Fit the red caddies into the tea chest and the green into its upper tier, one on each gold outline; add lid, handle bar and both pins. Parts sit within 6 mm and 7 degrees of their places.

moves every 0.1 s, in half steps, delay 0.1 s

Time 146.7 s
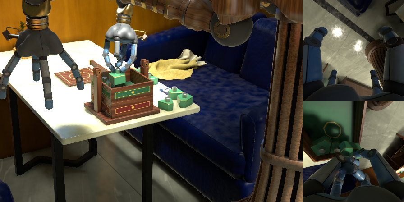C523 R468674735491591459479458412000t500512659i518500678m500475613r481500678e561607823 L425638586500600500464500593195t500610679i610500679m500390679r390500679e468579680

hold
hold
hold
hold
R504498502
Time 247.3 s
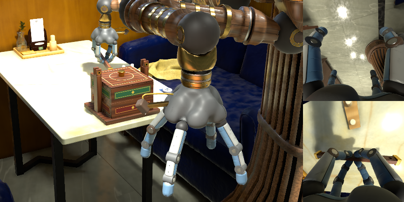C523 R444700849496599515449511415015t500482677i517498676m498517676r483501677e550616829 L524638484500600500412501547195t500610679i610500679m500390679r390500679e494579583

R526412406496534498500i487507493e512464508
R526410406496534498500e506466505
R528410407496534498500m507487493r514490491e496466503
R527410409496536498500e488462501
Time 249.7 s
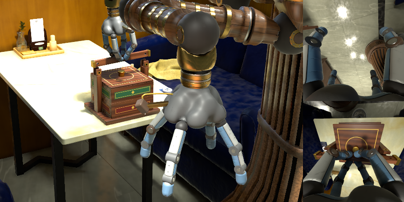C523 R470666751512599508403510524015t500482677i517499677m499517677r483501676e531591824 L524638485500600500412501547195t500610679i610500679m500390679r390500679e495578583

hold
hold
R503500499t499512493i487510492m510487492r514488492
hold
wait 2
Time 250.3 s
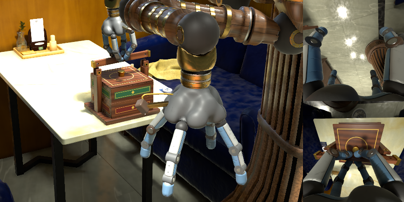C523 R470667751512599507403510524015t500482677i517499677m499517677r483501677e531592824 L524638485500600500412501547195t500610679i610500679m500390679r390500679e495578583

R501496498492500498500
R501498503481502493500
R501502507472502488500
R501502507470500488500
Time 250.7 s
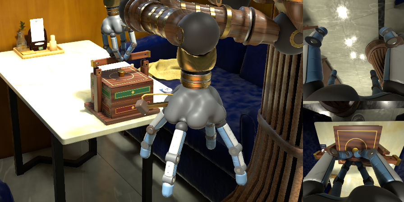C523 R470667751518598494404518523015t500482677i517499677m499517677r483501677e535598826 L524638484500600500412501547195t500610679i610500679m500390679r390500679e495578583

R500504504478500489500
R500506500489500495500
R502508496498500499500t499512493i487511492m511487492
R504508497
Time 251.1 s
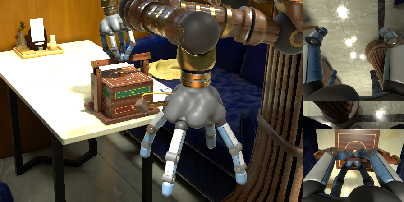C523 R470668751522596484405525520015t500482677i517499677m499517677r483501677e537603827 L524638485500600500412501547195t500610679i610500679m500390679r390500679e495578583

R502506501
R500502504
R500500504
R498500504504500502500t499512493
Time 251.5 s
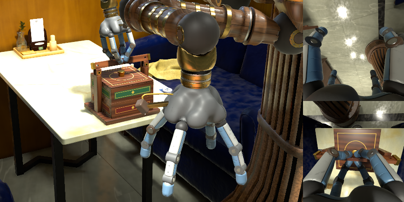C523 R470670752522596484405525520015t500482677i517499677m499517677r483501677e537604826 L524638485500600500412501547195t500610679i610500679m500390679r390500679e495578583

R500500500508500506500t499512493
R504500496515500510500t499512493m511487492e490478497
R505504494519500512500t499512493
R505506494519500512500t499512493
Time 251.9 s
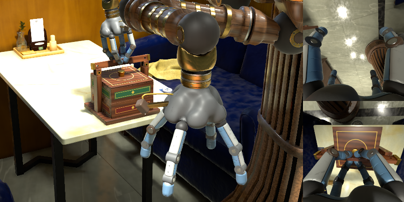C523 R470671752518598492404519522015t500482677i517499677m499517677r483501677e537601826 L524638484500600500412501547195t500610679i610500679m500390679r390500679e495578583

R505506494515500510500t499512493
R504506496513500509500t499512493
R504508496508500506500t499512493
R504508497t499512493
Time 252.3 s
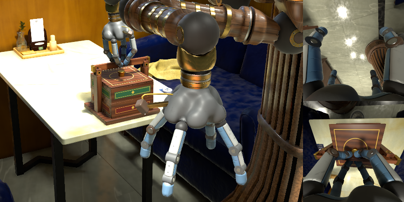C523 R470673751511599504403510524015t500482677i517499677m499517677r483501677e534598825 L524638485500600500412501547195t500610679i610500679m500390679r390500679e495578583

R504508497502500501500t499512493e492500498
R504508497t499512493e491500496
R504508497t499512493e493502496
R504508497t499512493
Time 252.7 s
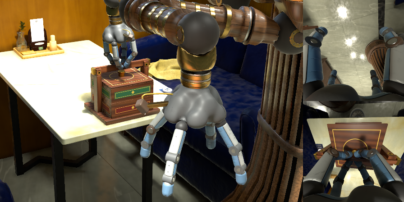C523 R470675751510599505403509524015t500482677i517499677m499517677r483501677e533598825 L524638485500600500412501547195t500610679i610500679m500390679r390500679e495578583

R503504499t499512493
Rt499512493
Rt499512493
Rt499512493
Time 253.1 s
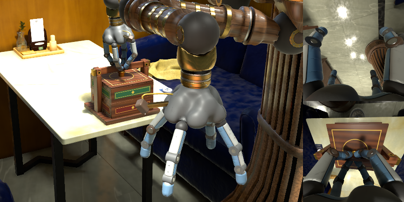C523 R470676751510599505403509524015t500482677i517499677m499517677r483501677e533598825 L524638485500600500412501547195t500610679i610500679m500390679r390500679e495578583

R504500497t499510494i489508494m509488493r512491493
Rt500504498i495504498m504495498r505496498
Rt500499500i501500500m500501500r499500500
Rt500499500i501500500
R503500499t500498500i502501500m501502500r498499500
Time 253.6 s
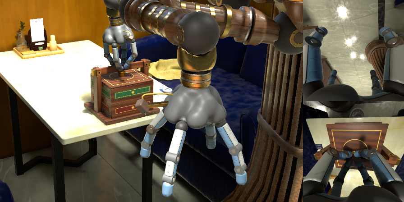C523 R471677751510599505403509524019t500480677i518498677m498519677r481503677e533598825 L524638485500600500412501547195t500610679i610500679m500390679r390500679e495578583

Rt500498500i503501500m501502500r498499500
Rt500495500i506501500m502505500r495499500
Rt500492501i508501501m502508501r492498501
Rt500494501m502508501r492498501
Rt500497501i505501501m501505501r495499501
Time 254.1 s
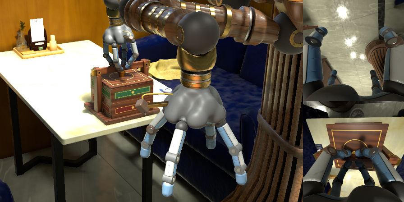C523 R471677751510599505403509524029t500475677i524499677m499523677r477501677e533599825 L524638485500600500412501547195t500610679i610500679m500390679r390500679e495578583

Rt500499501i503501501m500502501
Rr499500501
hold
hold
R501490498 L512500499500498500500
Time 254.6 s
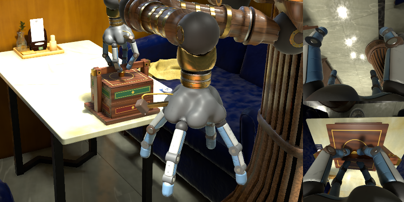C523 R471677751510599505403509524037t500472679i529500678m500528679r471500679e533599825 L524638485500600500412501547195t500610679i610500679m500390679r390500679e495578583

R501478498 L526500497500496500500
R503452499 L556500494500490500500
R503428499 L589500493500482500500
R503416499e497452496 L614500492500476500500e512496453
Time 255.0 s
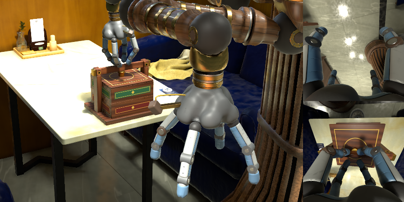C523 R470667751510599505403508524037t500472679i529500679m500528679r471500679e534594825 L536638484501600499408501539195t500610679i610500679m500390679r390500679e495579578

R504422497e496452496 L625500491500474500500e519494440
R503446499 L630500491502472501500e524494429
R501472498 L631500491500472500500e528498425
R501488498 L631500493501474498500e535496421
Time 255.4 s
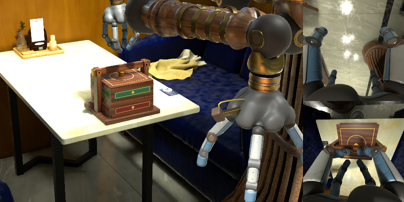C523 R471655751510599505403508524037t500472679i529500679m500528679r471500679e534587825 L561638482500600500402500521195t500610679i610500679m500390679r390500679e499577567

L631500493501474498500e537498420
L631500491501472498500e547498414
L633500492501472498500e554496413
L631500491499472497500e560500414
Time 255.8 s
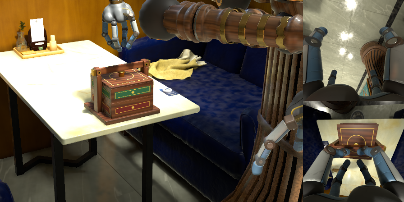C523 R471654751510599505403509524037t500472679i529500679m500528679r471500679e534586825 L590638480500600500400500500195t500610679i610500679m500390679r390500679e509575548

L631498491499472497500e567502415
L631498493500474500500e576500415
L631500493500474500500e583500418
L631500493499472497500e586500426
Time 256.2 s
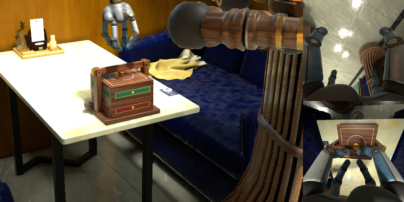C523 R471654751510599505403509524037t500472679i529500679m500528679r471500679e534586825 L619638478499600501402500479195t500610679i610500679m500390679r390500679e525574527

L631500493499472497500e590502431
L631500493498474499500e597502434
L628500494498474499500e601502441
L614498494498476499500e593504452
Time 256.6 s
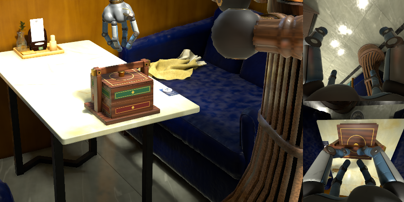C523 R471654750510599505403509524037t500472679i529500679m500528679r471500679e534586825 L652638476500600501410500457195t500610679i610500679m500390679r390500679e554574506

L596498496499480497500e578506465
L561498499499486497500e547504481
L529498501
L511498501
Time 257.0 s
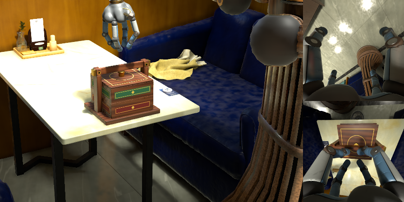C523 R471654750510599505403509524037t500472679i529500679m500528679r471500679e534586824 L667638475500600501415500447195t500610679i610500679m500390679r390500679e567574501

L504498502498500499500
hold
hold
hold
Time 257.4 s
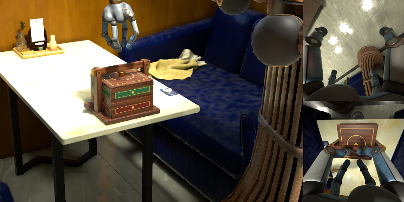C523 R471654750510599505403509524037t500472679i529500679m500528679r471500679e534586824 L667638475500600500415500447195t500610679i610500679m500390679r390500679e567574501

hold
R501500503
R502500505 L501498503
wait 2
R502500501
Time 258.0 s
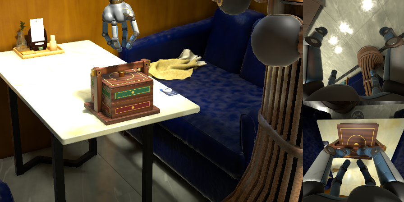C523 R471654751510599505403509524037t500472679i529500679m500528679r471500679e534586825 L667638475500600500415500447195t500610679i610500679m500390679r390500679e567574501

hold
B500500498
B500500492
B500500483
L501498503 B500500474
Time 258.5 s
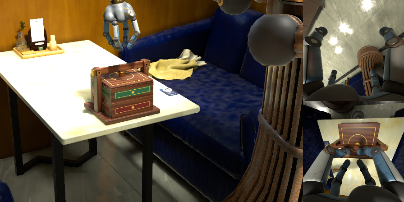C523 R473654754510599505404509527037t500472679i529500679m500528679r471500679e538586827 L662638474500600500414500449195t500610679i610500679m500390679r390500679e562574502

B500500466
B500500458
B500499450
B501499443
